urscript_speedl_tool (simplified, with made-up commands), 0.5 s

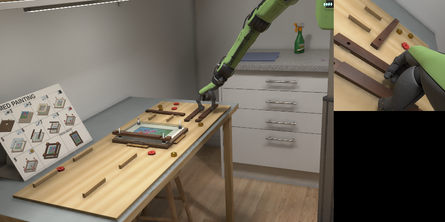R 162 603 1925, 2 100 0, -89 2 45, 38, tips 15 20 125, 24 74 126, 6 73 125, -10 40 66. Base. Camera 648, -2 30 95, 100 7 0

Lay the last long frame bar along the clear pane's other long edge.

speedl(in_tool([0.001, 0.000, 0.033, -0.02, 0.01, -0.02]), a=5)
rq_move(153)
set_thumb([0.000, 0.000, 0.000])
set_index([0.000, 0.000, 0.000])
set_middle([0.000, 0.000, 0.000])
set_ring([0.000, 0.000, 0.000])
set_base([0.000, 0.000, 0.000])
